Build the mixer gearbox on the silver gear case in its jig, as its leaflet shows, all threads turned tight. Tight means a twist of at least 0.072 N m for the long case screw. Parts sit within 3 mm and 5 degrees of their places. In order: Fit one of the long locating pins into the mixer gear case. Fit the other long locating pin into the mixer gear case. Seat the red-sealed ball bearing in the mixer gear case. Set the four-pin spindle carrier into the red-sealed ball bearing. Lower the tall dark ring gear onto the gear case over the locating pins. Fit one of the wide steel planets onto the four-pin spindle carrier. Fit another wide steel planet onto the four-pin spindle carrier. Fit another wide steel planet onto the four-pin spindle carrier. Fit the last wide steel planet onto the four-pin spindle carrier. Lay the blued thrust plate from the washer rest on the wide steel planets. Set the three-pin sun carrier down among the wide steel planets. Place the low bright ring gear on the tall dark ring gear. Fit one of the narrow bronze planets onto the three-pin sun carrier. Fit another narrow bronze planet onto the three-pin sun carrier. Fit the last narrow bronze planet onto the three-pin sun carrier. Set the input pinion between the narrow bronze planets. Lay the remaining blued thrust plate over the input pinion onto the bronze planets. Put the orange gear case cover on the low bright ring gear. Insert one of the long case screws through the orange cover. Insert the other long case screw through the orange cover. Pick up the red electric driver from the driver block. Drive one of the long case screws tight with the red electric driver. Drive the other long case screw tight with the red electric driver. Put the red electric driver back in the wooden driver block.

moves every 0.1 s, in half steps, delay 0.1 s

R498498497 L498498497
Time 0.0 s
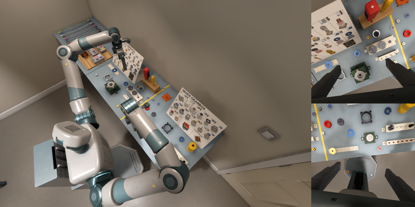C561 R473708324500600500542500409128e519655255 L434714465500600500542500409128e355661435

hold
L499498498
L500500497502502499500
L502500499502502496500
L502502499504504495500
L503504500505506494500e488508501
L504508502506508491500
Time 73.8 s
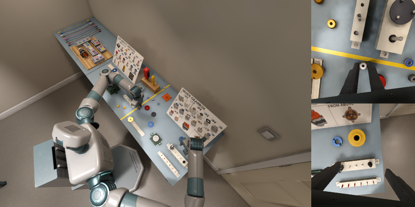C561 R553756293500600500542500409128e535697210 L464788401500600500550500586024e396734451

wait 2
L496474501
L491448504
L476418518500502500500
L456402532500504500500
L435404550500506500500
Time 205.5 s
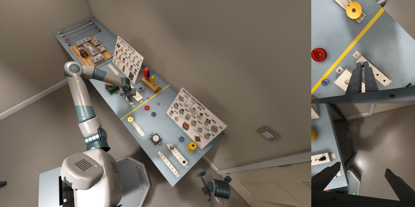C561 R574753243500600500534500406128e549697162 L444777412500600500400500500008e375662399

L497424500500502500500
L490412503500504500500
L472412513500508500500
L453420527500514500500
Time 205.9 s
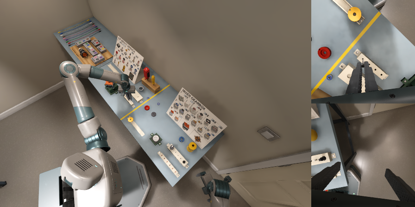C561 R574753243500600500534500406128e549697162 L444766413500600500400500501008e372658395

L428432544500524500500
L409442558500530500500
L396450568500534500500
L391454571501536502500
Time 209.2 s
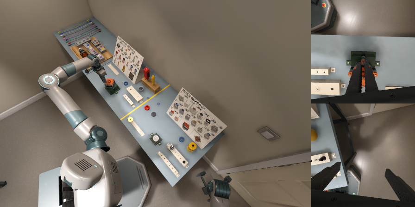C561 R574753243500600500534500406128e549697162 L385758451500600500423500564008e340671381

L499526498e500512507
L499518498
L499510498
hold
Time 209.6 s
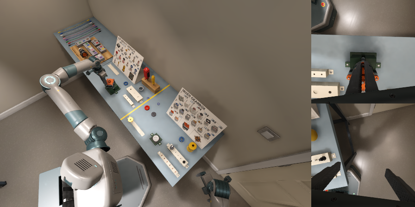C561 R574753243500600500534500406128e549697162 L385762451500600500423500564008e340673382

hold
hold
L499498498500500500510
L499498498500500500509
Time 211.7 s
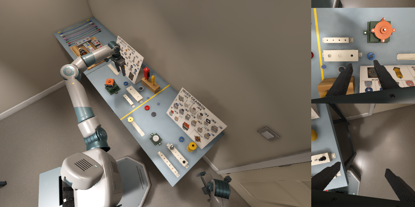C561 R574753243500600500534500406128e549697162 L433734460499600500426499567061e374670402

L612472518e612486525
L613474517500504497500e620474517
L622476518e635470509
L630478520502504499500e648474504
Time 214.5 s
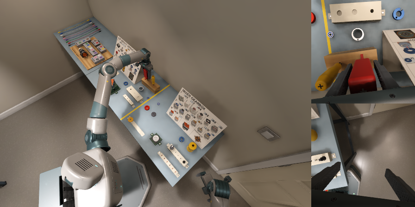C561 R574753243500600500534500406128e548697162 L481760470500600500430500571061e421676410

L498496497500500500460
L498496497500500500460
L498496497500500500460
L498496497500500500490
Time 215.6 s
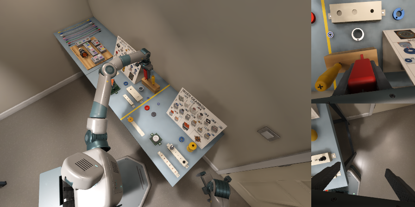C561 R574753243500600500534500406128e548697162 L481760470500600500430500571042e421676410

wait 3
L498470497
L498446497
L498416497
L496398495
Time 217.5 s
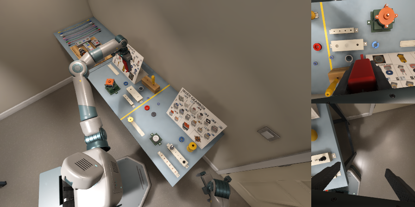C561 R574753243500600500534500406128e548697162 L437725461501600500430500571042e377663400

L349482468e391494451
L347486469
L349490468
L349494468
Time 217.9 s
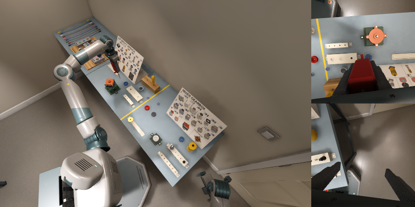C561 R574753243500600500534500406128e548697162 L416723457501600500430500571042e363663393

L352498469
L357506470
L381518475
L413532481
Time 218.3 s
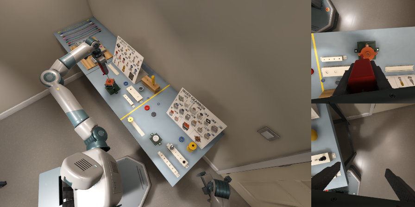C561 R574753243500600500534500406128e549697162 L394724453501600500430500571042e347663383

L447532489
hold
hold
hold
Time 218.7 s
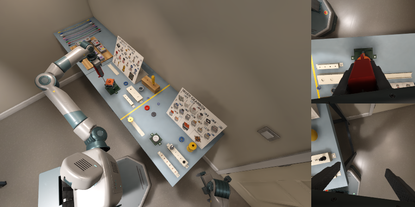C561 R574753243500600500534500406128e549697162 L385729451500600500430500571042e341665379

hold
L496502495
L495508494
L495514494
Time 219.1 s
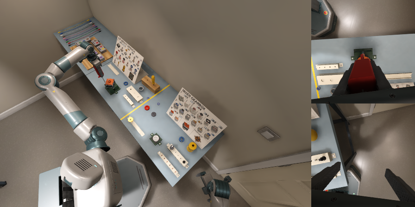C561 R574753243500600500534500406128e549697162 L385729451500600500430500571042e341665378

L496516495
L496514495
L498510497
L498508497
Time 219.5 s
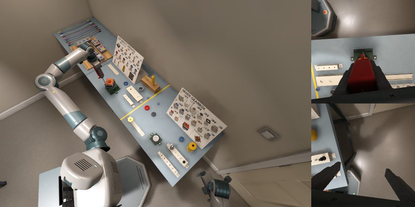C561 R574753243500600500534500406128e549697162 L384732451500600501429500571042e339666378

hold
L499510498
hold
hold
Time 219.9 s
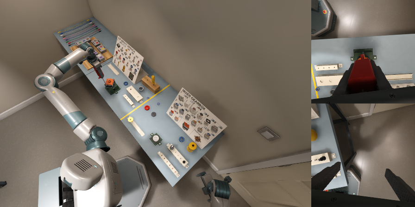C561 R574753243500600500534500406128e549697162 L384732451500600501429500571042e339667378

hold
hold
hold
hold
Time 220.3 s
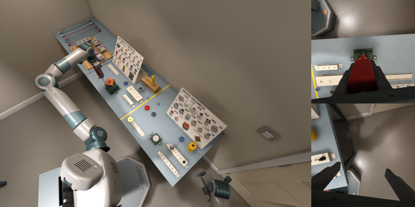C561 R574753243500600500534500406128e549697162 L384732451500600501429500571042e339667378

L499510498
hold
hold
hold
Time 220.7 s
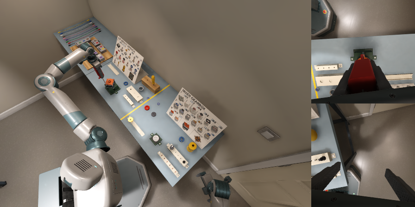C561 R574753243500600500534500406128e549697162 L384732451500600501429500571042e339667378

hold
hold
hold
L498510497
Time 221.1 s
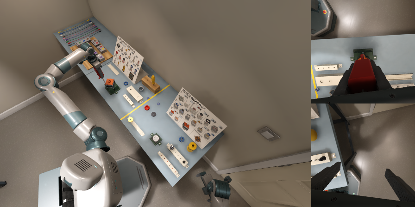C561 R574753243500600500534500406128e549697162 L384732451500600501429500571042e339667378

hold
hold
hold
hold
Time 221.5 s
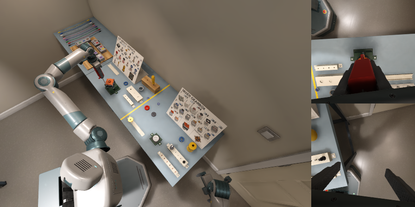C561 R574753243500600500534500406128e549697162 L384732451500600501429500571042e339667378

hold
hold
hold
hold
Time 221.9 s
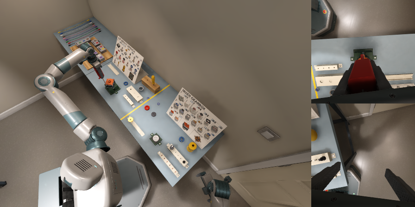C561 R574753243500600500534500406128e549697162 L384732451501600501429500571042e339667378

L499508498
hold
hold
hold
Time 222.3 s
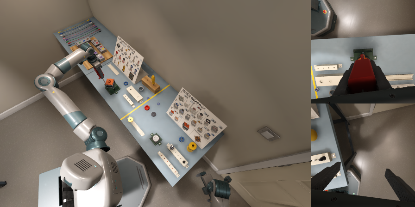C561 R574753243500600500534500406128e549697162 L384733451500600500429500571042e339667378

hold
hold
hold
hold
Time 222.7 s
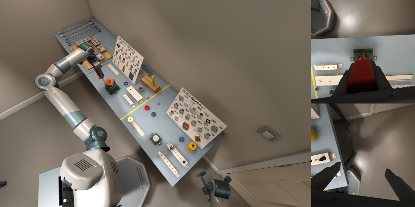C561 R574753243500600500534500406128e549697162 L384733451501600500428500570042e339667378

hold
hold
hold
hold
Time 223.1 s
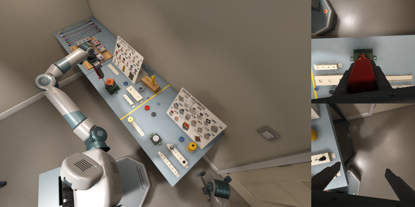C561 R574753243500600500534500406128e549697162 L384733451500600500428500569042e339667378

L498500497500502500500
L498494497500498500500
L498488497
L498478497
L503460500
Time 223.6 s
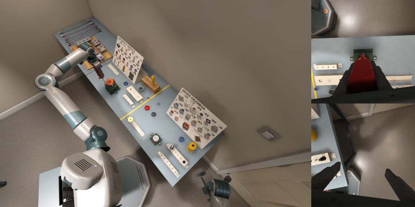C561 R574753243500600500534500406128e549697162 L384733451500600500428500569042e339666378

L512444506
L532444521500502500500
L554456540
L570478556500504500500
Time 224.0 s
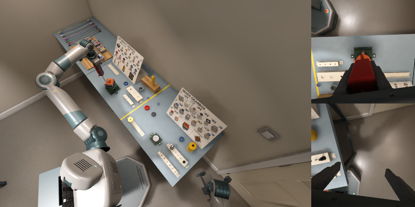C561 R574753243500600500534500406128e549697162 L388724454500600500428500569042e345664381

L576500561
L563522550501504502500
L545534534
L523532515502502499500
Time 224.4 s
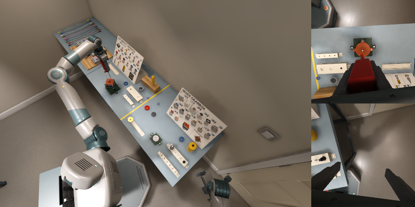C561 R574753244500600500534500406128e549697162 L398726463499600499429500571042e354665389

L509526506
L502520499
L499518498
L499514496
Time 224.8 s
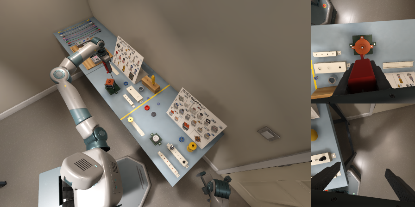C561 R574753243500600500534500406128e548697162 L400731464500600500429500571042e355668392

L500510497
L498508497
hold
hold
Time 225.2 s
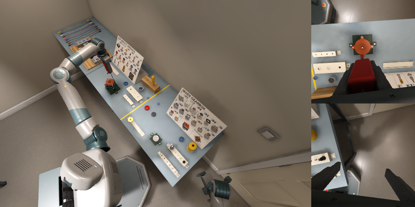C561 R574753243500600500534500406128e549697162 L400732464500600501429500571042e355668392

L499510498
hold
hold
hold
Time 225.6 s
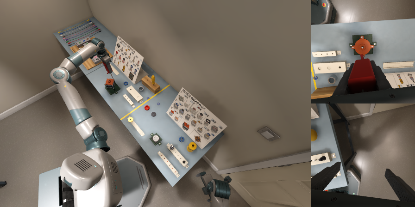C561 R574753243500600500534500406128e549697162 L400732464501600500429500571042e355669392

hold
hold
hold
hold
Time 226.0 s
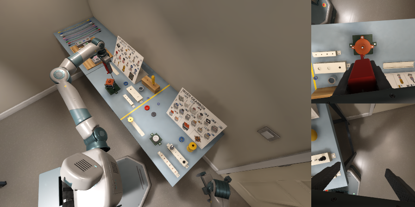C561 R574753243500600500534500406128e549697162 L400732464500600500429500571042e355669392

L499510498
hold
hold
hold
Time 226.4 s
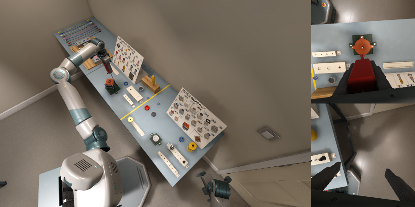C561 R574753243500600500534500406128e549697162 L400732464501600500429500571042e355669392

hold
hold
L498510497
hold
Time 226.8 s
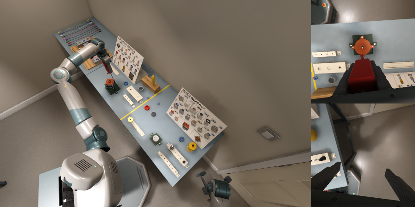C561 R574753243500600500534500406128e549697162 L400732464500600500429500571042e355669392

hold
L499510498
hold
hold
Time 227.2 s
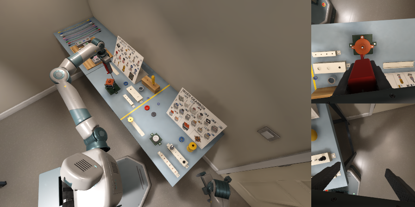C561 R574753243500600500534500406128e549697162 L400732464501600500429500571042e355669392

hold
hold
hold
hold
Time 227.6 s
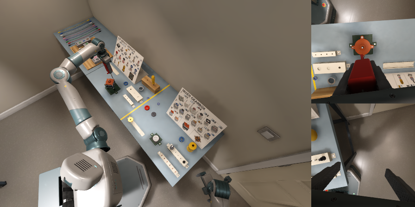C561 R574753243500600500534500406128e549697162 L400732464500600500429500571042e355669392

hold
hold
hold
hold
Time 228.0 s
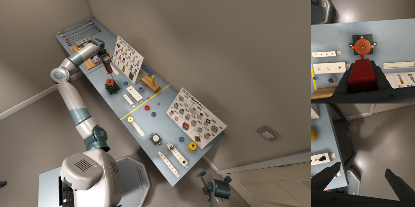C561 R574753243500600500534500406128e549697162 L400732464500600500429500571042e355669392

hold
hold
hold
hold
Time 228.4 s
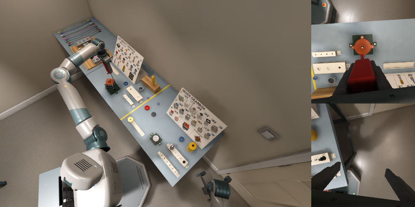C561 R574753243500600500534500406128e549697162 L400733464501600500429500571042e355669392

hold
hold
hold
hold
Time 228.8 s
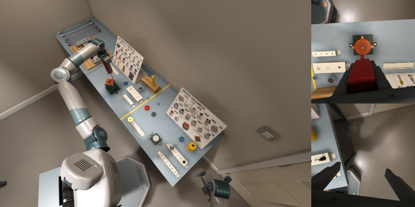C561 R574753243500600500534500406128e549697162 L400733464501600500428501570042e355669392

hold
hold
hold
hold
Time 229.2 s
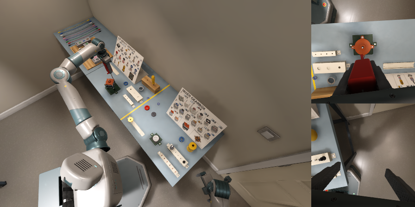C561 R574753243500600500534500406128e549697162 L400733464501600500428500570042e355669392

hold
hold
hold
hold
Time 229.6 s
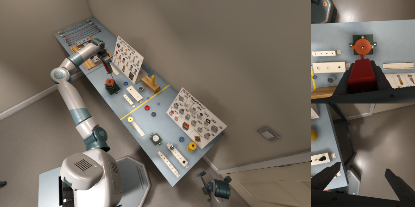C561 R574753243500600500534500406128e549697162 L400733464501600500428501569042e355669392

hold
L498500497501502502500
L496494495501500502500
L496488495
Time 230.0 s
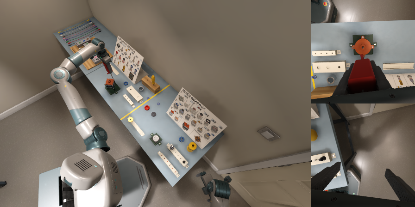C561 R574753243500600500534500406128e549697162 L400733464501600500428500569042e355669392

L499478496
L505460496
L516440496
L546432499
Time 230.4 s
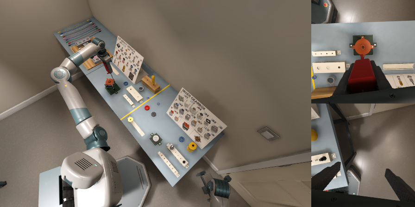C561 R574753244500600500534500406128e548697162 L401731464499600498427500569042e356667392

L579436500
L607468502
L625492506
L635504509
